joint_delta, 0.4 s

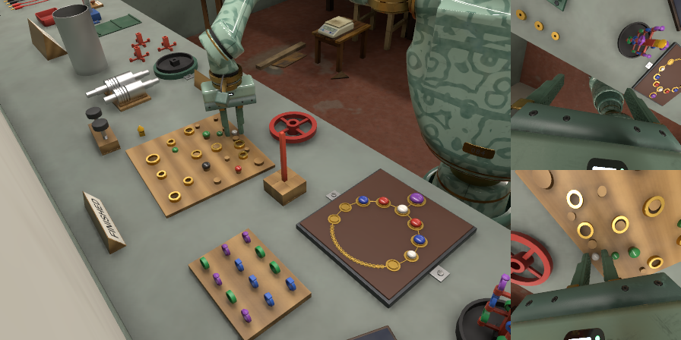R joints 96 96 -99 116 113 -94 3, 352 -484 882, 0 0 -100, 71 -70 0, 21. L joints 121 51 -90 108 152 -127 104, 457 242 1087, 0 0 -100, 0 -100 0, 110. Torso joints 275. Base. Camera 944 49 1450, -58 -47 -66, -57 82 -8

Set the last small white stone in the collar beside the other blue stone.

R499500500501499501501491
